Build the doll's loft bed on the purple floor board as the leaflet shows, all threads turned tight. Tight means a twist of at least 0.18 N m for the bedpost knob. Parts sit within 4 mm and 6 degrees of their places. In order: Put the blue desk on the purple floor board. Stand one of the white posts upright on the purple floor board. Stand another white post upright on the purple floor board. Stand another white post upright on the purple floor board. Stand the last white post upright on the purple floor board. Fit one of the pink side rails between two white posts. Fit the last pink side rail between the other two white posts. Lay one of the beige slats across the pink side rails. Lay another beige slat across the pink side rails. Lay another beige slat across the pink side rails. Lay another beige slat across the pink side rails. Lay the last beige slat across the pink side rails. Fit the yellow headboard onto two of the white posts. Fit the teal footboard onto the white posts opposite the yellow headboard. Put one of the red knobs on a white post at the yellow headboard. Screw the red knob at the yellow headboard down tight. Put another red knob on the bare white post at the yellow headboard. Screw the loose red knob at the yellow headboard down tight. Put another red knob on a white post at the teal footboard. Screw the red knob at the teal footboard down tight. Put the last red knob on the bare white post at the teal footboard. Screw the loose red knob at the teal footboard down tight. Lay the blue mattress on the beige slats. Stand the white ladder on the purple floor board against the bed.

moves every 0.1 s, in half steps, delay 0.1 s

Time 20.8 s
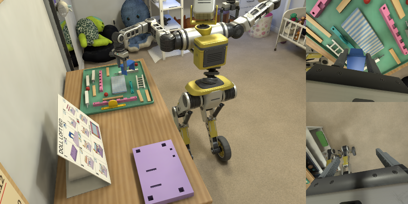C536 R628651698500600500597500526110e680608649 L433689615498600501428498569052e485637666

L500484381500460500500
L502484380500460500500
L513484381501462502500
L526484382501464502500
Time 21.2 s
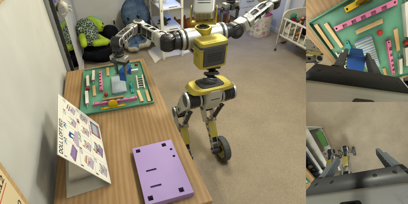C536 R628651698500600500597500526110e680608649 L435685586497600501409497541052e465633655

L535484385500464500500
L545484391500464500500
L554484394500462500500
L564482400500460500500
